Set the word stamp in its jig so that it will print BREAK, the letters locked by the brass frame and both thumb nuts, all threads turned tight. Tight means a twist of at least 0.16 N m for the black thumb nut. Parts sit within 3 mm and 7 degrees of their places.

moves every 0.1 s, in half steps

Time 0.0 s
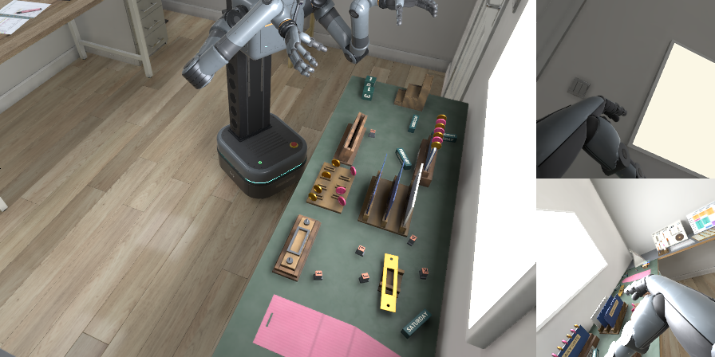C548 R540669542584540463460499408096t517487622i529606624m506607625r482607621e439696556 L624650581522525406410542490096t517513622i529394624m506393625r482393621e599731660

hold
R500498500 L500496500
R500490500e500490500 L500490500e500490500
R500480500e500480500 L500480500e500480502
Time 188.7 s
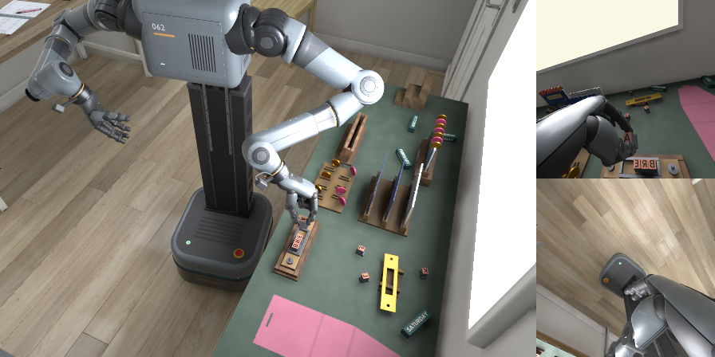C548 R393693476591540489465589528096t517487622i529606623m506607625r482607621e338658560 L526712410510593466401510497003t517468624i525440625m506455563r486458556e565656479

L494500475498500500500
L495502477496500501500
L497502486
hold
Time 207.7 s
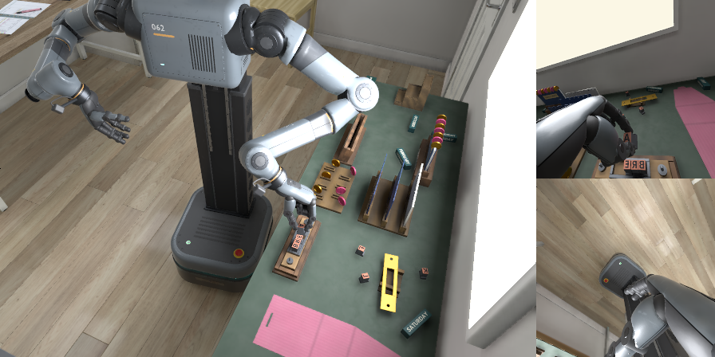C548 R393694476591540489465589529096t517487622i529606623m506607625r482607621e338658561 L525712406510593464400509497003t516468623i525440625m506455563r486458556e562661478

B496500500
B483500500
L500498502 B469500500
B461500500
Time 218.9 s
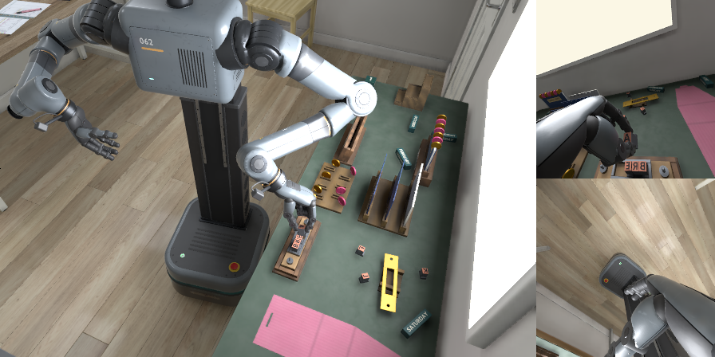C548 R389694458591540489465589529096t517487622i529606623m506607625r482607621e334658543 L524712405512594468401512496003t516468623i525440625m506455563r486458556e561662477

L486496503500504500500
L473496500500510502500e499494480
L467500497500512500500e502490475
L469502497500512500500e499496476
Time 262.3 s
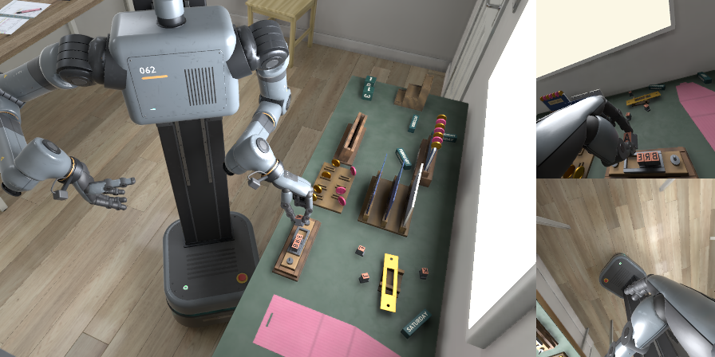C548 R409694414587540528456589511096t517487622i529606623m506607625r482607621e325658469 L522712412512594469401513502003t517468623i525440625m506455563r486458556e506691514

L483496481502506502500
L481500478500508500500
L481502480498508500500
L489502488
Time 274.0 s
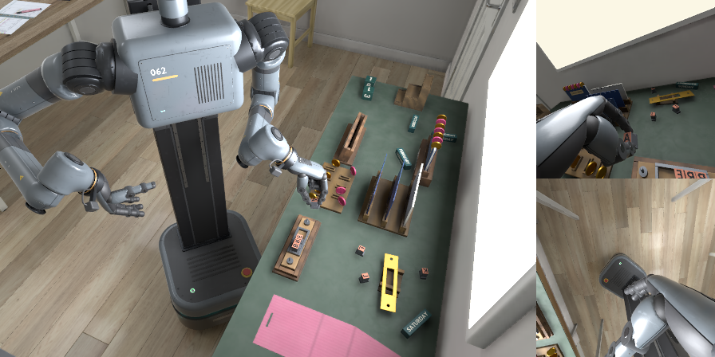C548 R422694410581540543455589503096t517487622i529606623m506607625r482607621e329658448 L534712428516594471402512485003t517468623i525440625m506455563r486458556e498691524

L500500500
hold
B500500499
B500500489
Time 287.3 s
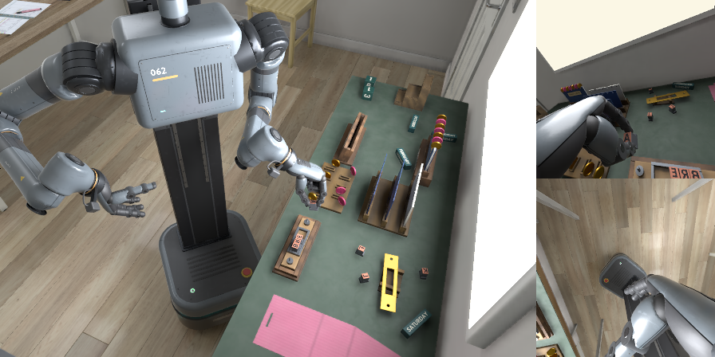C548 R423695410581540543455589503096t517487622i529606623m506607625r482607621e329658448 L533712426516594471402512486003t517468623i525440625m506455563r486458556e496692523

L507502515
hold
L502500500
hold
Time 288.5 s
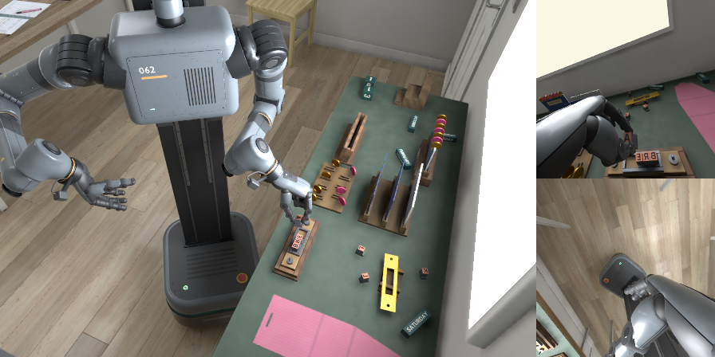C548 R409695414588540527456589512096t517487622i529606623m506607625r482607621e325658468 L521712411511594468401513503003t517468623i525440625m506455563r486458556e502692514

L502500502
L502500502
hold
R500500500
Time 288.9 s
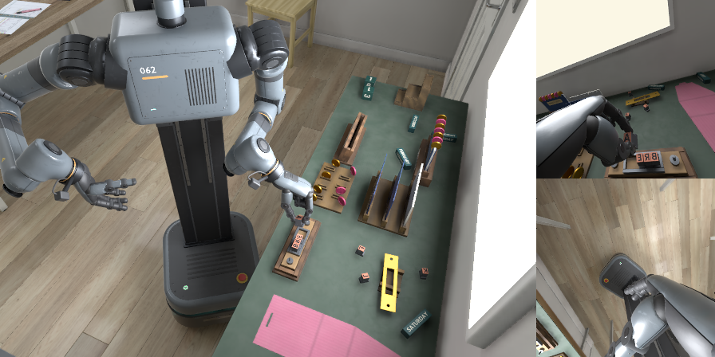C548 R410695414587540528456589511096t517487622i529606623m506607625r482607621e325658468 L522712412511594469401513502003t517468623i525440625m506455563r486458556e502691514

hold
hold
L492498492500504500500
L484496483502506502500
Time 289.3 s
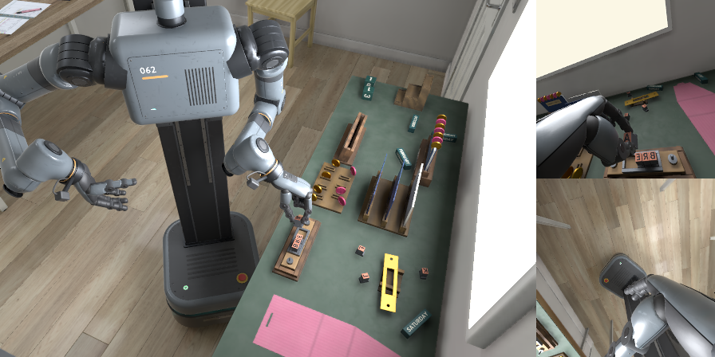C548 R410695414587540528456589511096t517487622i529606623m506607625r482607621e325658468 L521711411511594469401513504003t517468623i525440625m506455563r486458556e502692514

L481500478500508502500
L481502478498508500500
L487502489
hold
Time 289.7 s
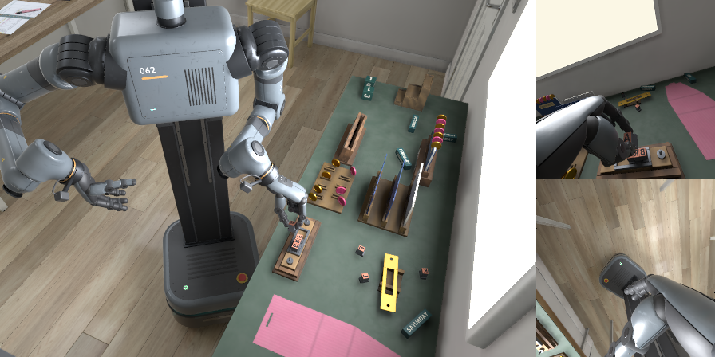C548 R410695414587540528456589511096t517487622i529606623m506607625r482607621e325658468 L518712407509594468401512508003t517468623i525440625m506455563r486458556e502693510

hold
hold
B500500502
B500500512
B500500529
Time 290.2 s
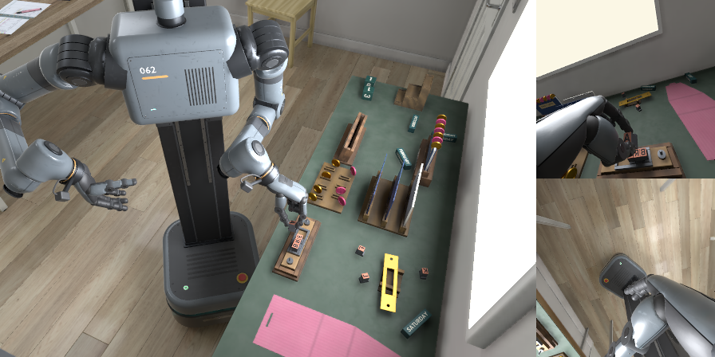C548 R411695414587540529456589511096t517487622i529606623m506607625r482607621e325658467 L518712408509594468401512507003t517468623i525440625m506455563r486458556e501693511

R502500500 L502500502 B500500546
B500500552
B500500547
B500500531
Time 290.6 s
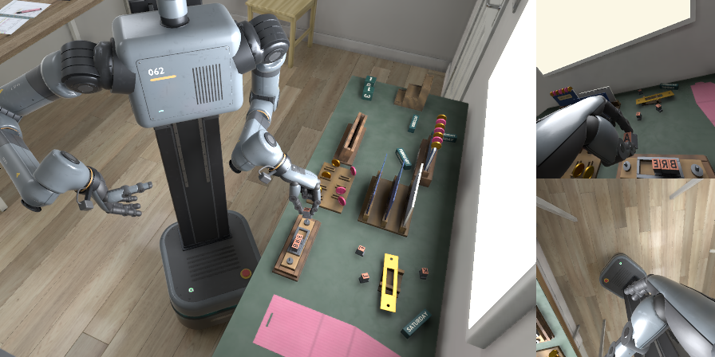C548 R422695410582540541455589504096t517487622i529606623m506607625r482607621e329658450 L529712420514594470401512493003t517468623i525440625m506455563r486458556e497693520

B500500512
L498500498
hold
hold
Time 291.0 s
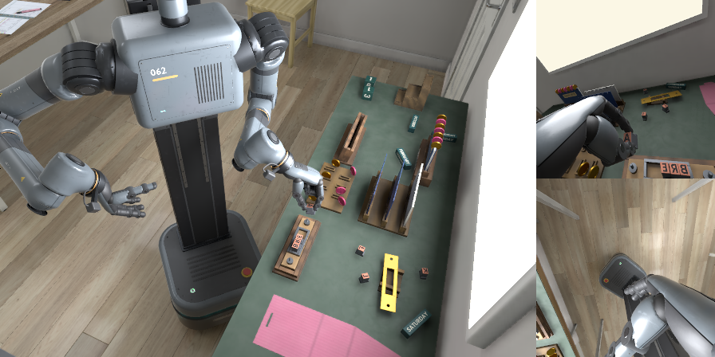C548 R423695410581540543455589503096t517487622i529606623m506607625r482607621e329658448 L530712422515594470401512491003t517468623i525440625m506455563r486458556e496693521

hold
hold
hold
L507498511500496500500
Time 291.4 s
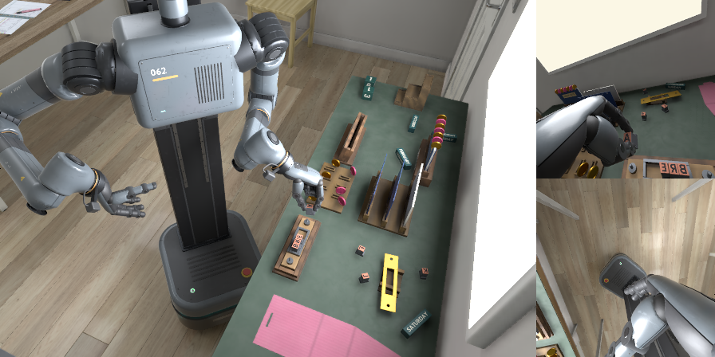C548 R423695410581540543455589503096t517487622i529606623m506607625r482607621e329658448 L530712422515594470401512491003t517468623i525440625m506455563r486458556e496693521

L513496520502494500500
L516498523500492500500
L516502523500492500500
L509504514
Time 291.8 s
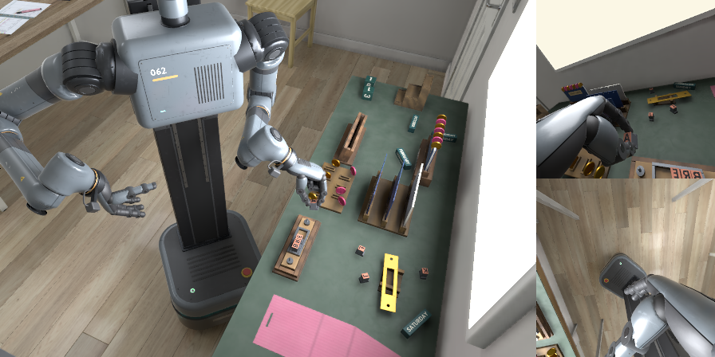C548 R423695410581540543455589503096t517487622i529606623m506607625r482607621e329658448 L533712427516594471402512485003t517468623i525440625m506455563r486458556e495692523

L503502505
hold
hold
B500500499
B500500489
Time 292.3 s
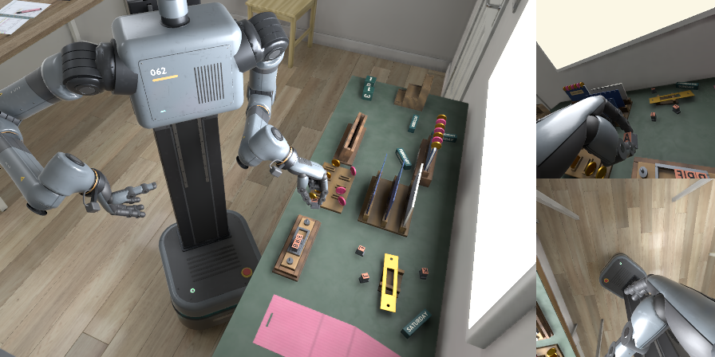C548 R423695410581540543455589503096t517487622i529606623m506607625r482607621e329658448 L534712427516594471402512485003t517468623i525440625m506455563r486458556e495692524

Lt505484495 B500500471
R498500500 L498498498 B500500453
B500500447
B500500453
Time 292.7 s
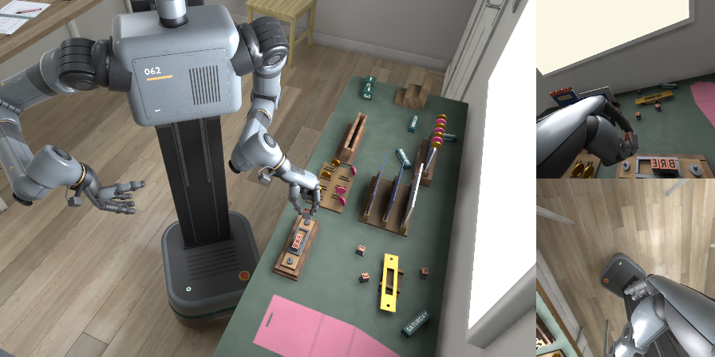C548 R414695412586540533455589509096t517487622i529606623m506607625r482607621e326658461 L526712417513594470401512497003t518468624i525440625m506455563r486458556e499692517

B500500468
hold
R504500499 L504502501
hold
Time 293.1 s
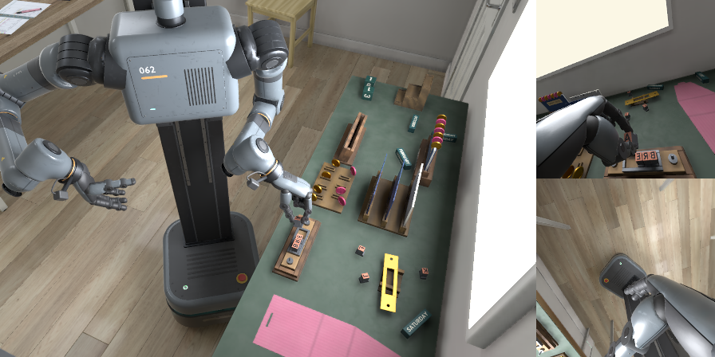C548 R410695414588540528456589511096t517487622i529606623m506607625r482607621e325658468 L522712412511594469401512503004t518468624i525440625m506455563r486458556e501692514

hold
hold
hold
Lt503484495
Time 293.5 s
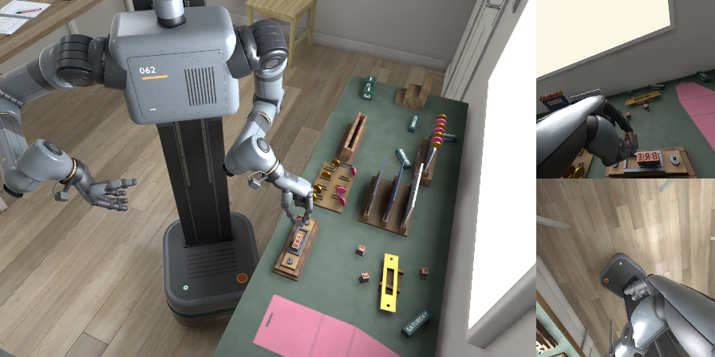C548 R410695414587540528456589511096t517487622i529606623m506607625r482607621e325658468 L522712412511594469401512502004t518468624i525440625m506455563r486458556e501692514

L500500500
hold
hold
L492498492500504500500
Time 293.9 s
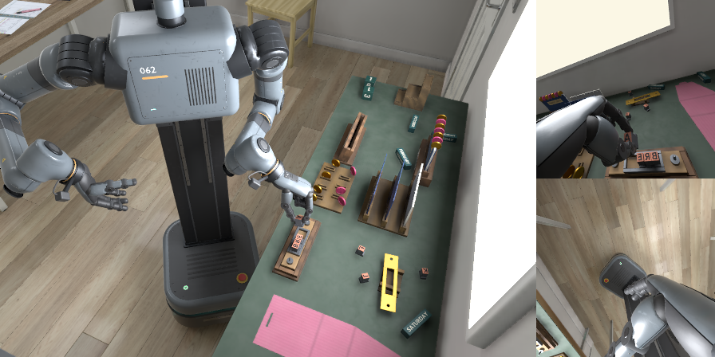C548 R410695414587540528456589511096t517487622i529606623m506607625r482607621e325658468 L522712412511594469401512502003t517468624i525440625m506455563r486458556e501692514

L484496483500506500500
L481500478500506500500
L481502480500508500500
L487502489
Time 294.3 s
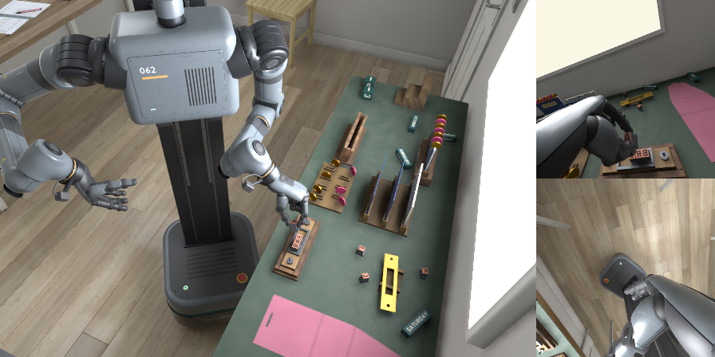C548 R410695414587540528456589511096t517487622i529606623m506607625r482607621e325658468 L518712408510594469401513507003t517468624i525440625m506455563r486458556e501693511

L495500497498502500500
hold
hold
Lt502484495 B500500502
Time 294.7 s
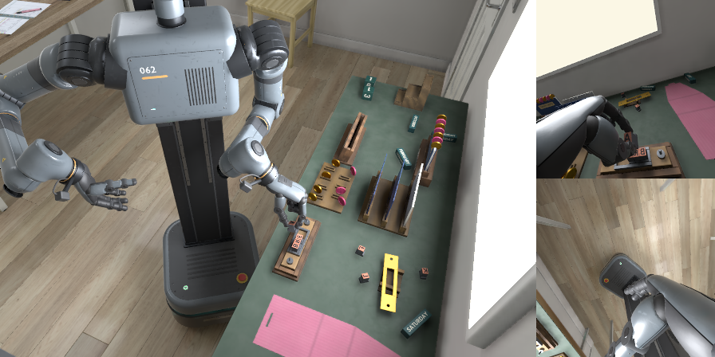C548 R410695414587540528456589511096t517487622i529606623m506607625r482607621e325658468 L518712408509594468401512508003t517468624i525440625m506455563r486458556e501693511

B500500512
B500500529
R502500500 L502500502 B500500546
B500500552
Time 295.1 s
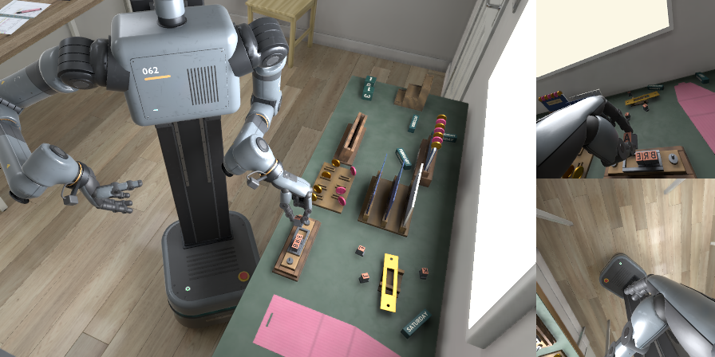C548 R415695412585540534455589508096t517487622i529606623m506607625r482607621e326658459 L523712414512594469401513501003t516468623i525440625m506455563r486458556e499693515

B500500547
B500500532
hold
R496500501 L498498498
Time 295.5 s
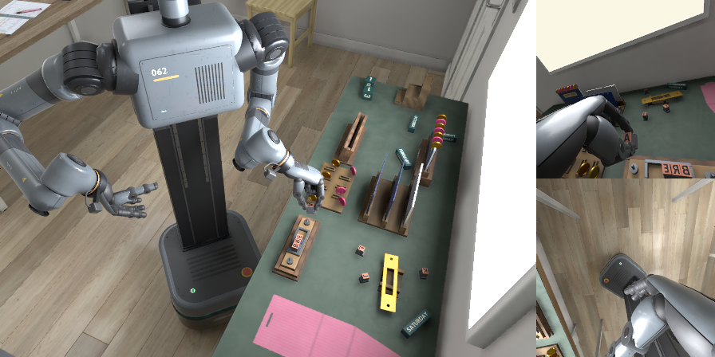C548 R424695410581540543455589503096t517487622i529606623m506607625r482607621e330658447 L531712423515594470401512490003t516468623i525440625m506455563r486458556e495693521

hold
hold
hold
hold
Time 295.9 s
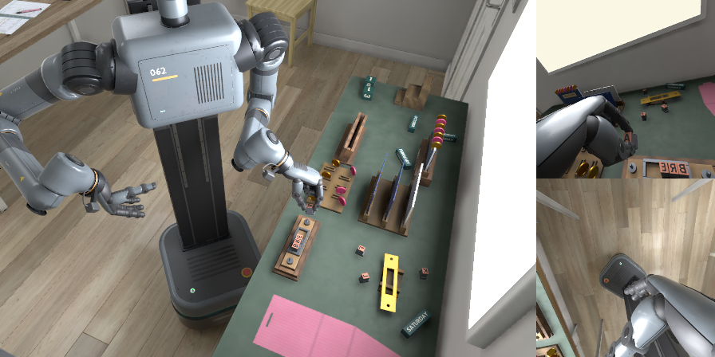C548 R423695410581540543455589503096t517487622i529606623m506607625r482607621e329658448 L530712422515594470401512491003t516468623i525440625m506455563r486458556e496693521

hold
L500500502
L507498511500496500500
L513496520502494502500
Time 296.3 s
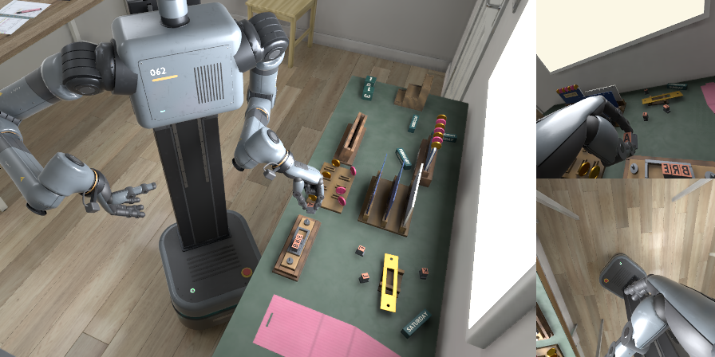C548 R423695410581540543455589503096t517487622i529606623m506607625r482607621e329658448 L531711423515594470401512489003t516468623i525440625m506455563r486458556e495693521

L516500523502492500500
L516504523500492498500
L509502514
hold
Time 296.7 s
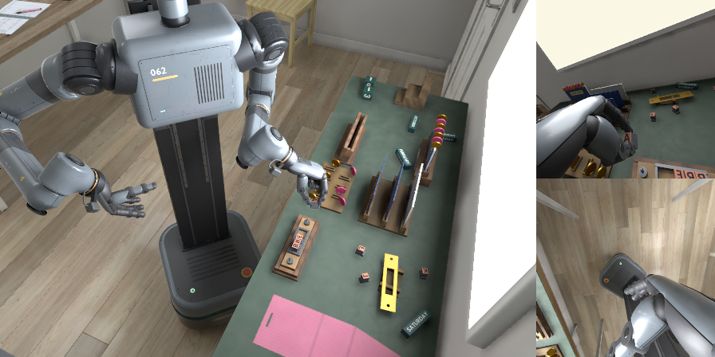C548 R423695410581540543455589503096t517487622i529606623m506607625r482607621e329658448 L534712427517594471402513485003t516468623i525440625m506455563r486458556e495691524

hold
hold
L500500500 B500500494
B500500480
B500500462
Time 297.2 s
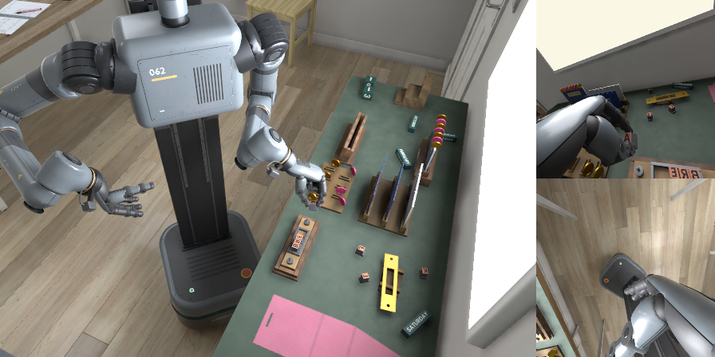C548 R420695410583540540455589505096t517487622i529606623m506607625r482607621e329658450 L532712424516594470401513489003t516468623i525440625m506455563r486458556e495691523

R498500500 L498500498 B500500449
R496500501 B500500448
B500500459
B500500478
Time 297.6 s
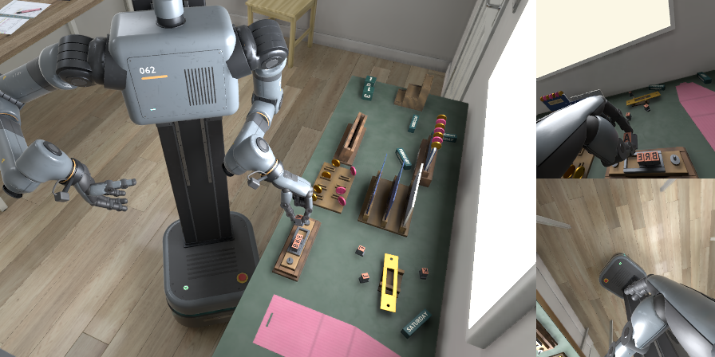C548 R409695414588540528456589511096t517487622i529606623m506607625r482607621e325658467 L521712412511594469401513503003t516468623i525440625m506455563r486458556e500692514

R504500499 L502500502
L504500501
hold
hold
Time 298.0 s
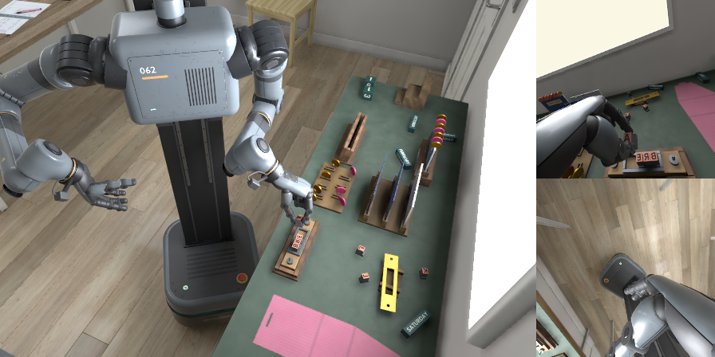C548 R410695414588540528456589511096t517487622i529606623m506607625r482607621e325658468 L522712412511594469401513503003t516468623i525440625m506455563r486458556e501691514

Lt505484495
hold
hold
L492498492500504502500
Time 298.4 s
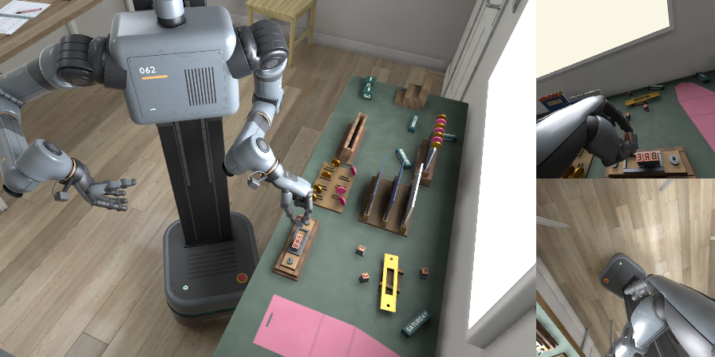C548 R410695414587540528456589511096t517487622i529606623m506607625r482607621e325658468 L522712412511594469401513503003t517468624i525440625m506455563r486458556e501691514

L484496483500506502500
L481500480500506500500
L481504480500506500500e517506484
L489502488e520504489
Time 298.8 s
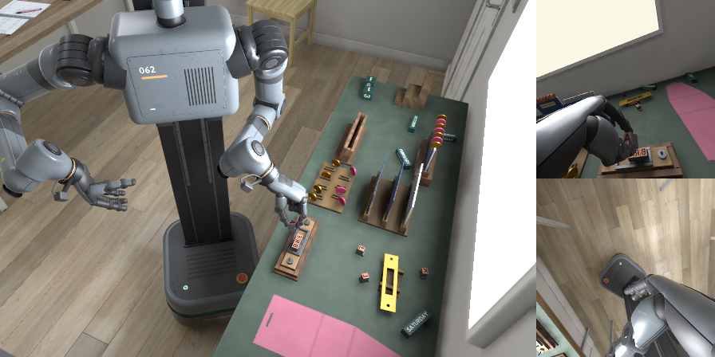C548 R410695414587540528456589511096t517487622i529606623m506607625r482607621e325658468 L518712408509594468401512508003t517468624i525440625m506455563r486458556e502693511

L499500496500502500500
hold
hold
B500500502
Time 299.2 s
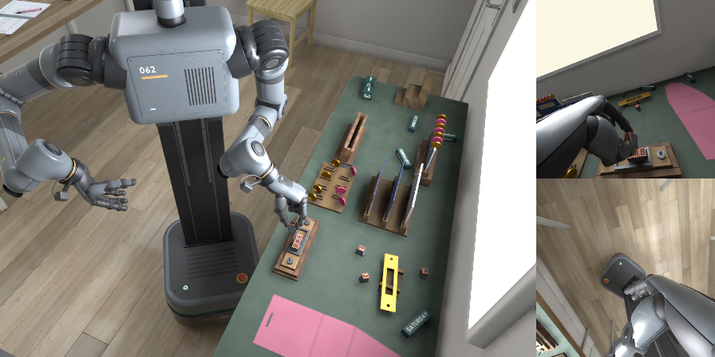C548 R410695414588540528456589511096t517487622i529606623m506607625r482607621e325658468 L518712407509594468401512508003t517468624i525440625m506455563r486458556e503693510

B500500511
B500500529
R502500500 B500500546
L502500502t503484495 B500500553
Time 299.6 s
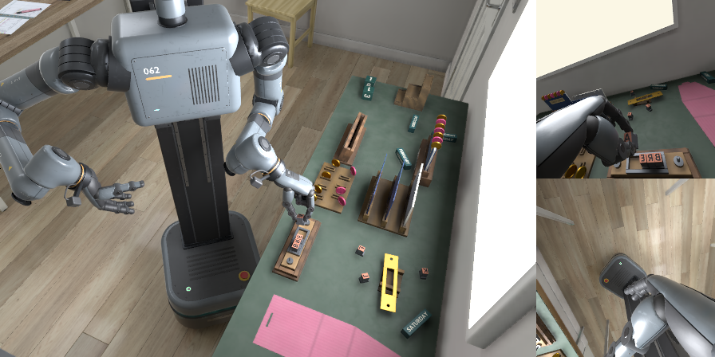C548 R417695411584540536455589507096t517487622i529606623m506607625r482607621e326658459 L525712415512594469401512498003t517468624i525440625m506455563r486458556e501693515

B500500547
B500500531
B500500512
L498500498
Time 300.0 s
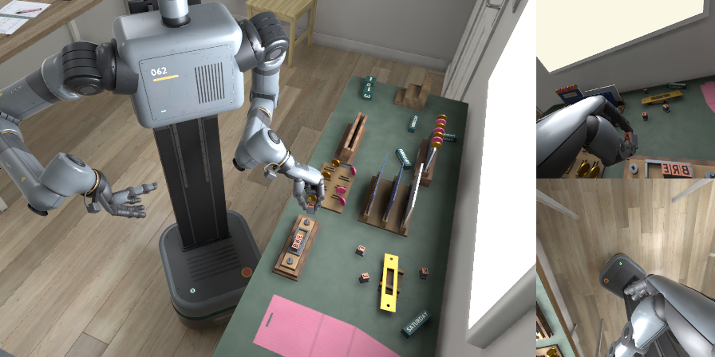C548 R423695410581540543455589503096t517487622i529606623m506607625r482607621e330658447 L531712423514594470401512490003t517468624i525440625m506455563r486458556e498693521

L498500498
hold
hold
hold
